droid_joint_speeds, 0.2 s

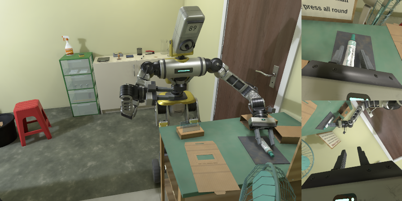R joints 41 27 1 99 -67 92 166, 440 -146 270, 0 99 -11, -89 5 45, 34. L joints 25 50 -25 105 -140 51 20, 573 290 37, 80 -17 -58, -21 -98 0, 48. Torso joints 339. Base. Camera 1251 -310 638, -90 7 -44, 10 99 -4

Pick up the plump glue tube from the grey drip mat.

[0.00, 0.00, 0.00, 0.00, 0.00, 0.00, 0.00, 0.69, 0.07, -0.15, -0.09, -0.24, -0.06, -0.12, -0.10, 0.57, 0.000, 0.000, 0.000, 0.00]
